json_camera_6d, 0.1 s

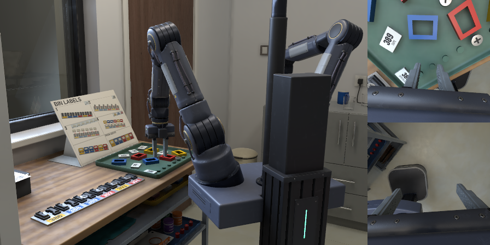R 433 -61 1652, 0 98 22, 94 -7 34, 110. L -97 128 1533, -1 98 22, 93 -7 35, 32. Base. Camera 523, 0 -98 -22
{"right": {"position": [0.433, -0.061, 1.652], "rotation": [-0.345, -0.205, 0.916, 0.939, -0.073, 0.337], "gripper": 0.110}, "left": {"position": [-0.097, 0.128, 1.533], "rotation": [-0.355, -0.205, 0.912, 0.935, -0.067, 0.349], "gripper": 0.032}, "base": [0.000, 0.000, 0.000]}

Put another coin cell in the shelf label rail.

{"right": {"position": [0.433, -0.061, 1.652], "rotation": [-0.345, -0.205, 0.916, 0.939, -0.072, 0.337], "gripper": 0.110}, "left": {"position": [-0.065, 0.119, 1.572], "rotation": [-0.597, -0.177, 0.782, 0.802, -0.130, 0.583], "gripper": 0.032}, "base": [0.000, 0.000, 0.000]}
